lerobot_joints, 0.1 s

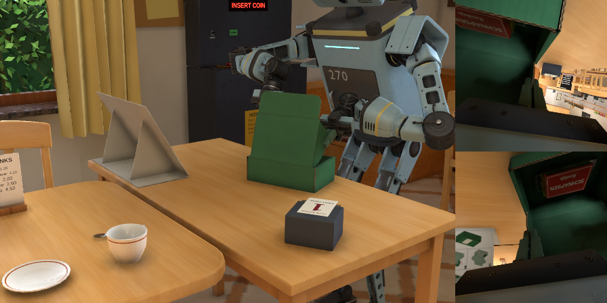R joints 102 18 -89 100 53 -76 65, 540 15 178, 47 18 -86, -36 93 0, 2. L joints 50 41 -65 135 -21 -102 81, 452 223 143, 84 30 -46, -34 94 0, 2. Torso joints 443. Base. Camera 1595 1346 541, -55 -80 -26, -82 57 -1
{"right_j1.pos": 102.3, "right_j2.pos": 17.5, "right_j3.pos": -88.7, "right_j4.pos": 100.4, "right_j5.pos": 52.9, "right_j6.pos": -76.2, "right_j7.pos": 65.3, "right_grip.pos": 2, "left_j1.pos": 50.2, "left_j2.pos": 41.4, "left_j3.pos": -64.8, "left_j4.pos": 134.5, "left_j5.pos": -20.9, "left_j6.pos": -101.8, "left_j7.pos": 81.0, "left_grip.pos": 2, "t1.pos": 443.3, "forward.pos": 0.0, "left.pos": 0.0, "turn_left.pos": 0.0}

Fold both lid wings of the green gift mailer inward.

{"right_j1.pos": 99.2, "right_j2.pos": 18.4, "right_j3.pos": -90.2, "right_j4.pos": 105.8, "right_j5.pos": 41.6, "right_j6.pos": -77.0, "right_j7.pos": 78.4, "right_grip.pos": 0, "left_j1.pos": 47.8, "left_j2.pos": 36.1, "left_j3.pos": -68.1, "left_j4.pos": 129.2, "left_j5.pos": -33.2, "left_j6.pos": -105.0, "left_j7.pos": 86.5, "left_grip.pos": 0, "t1.pos": 443.5, "forward.pos": 0.1, "left.pos": 0.0, "turn_left.pos": 0.0}
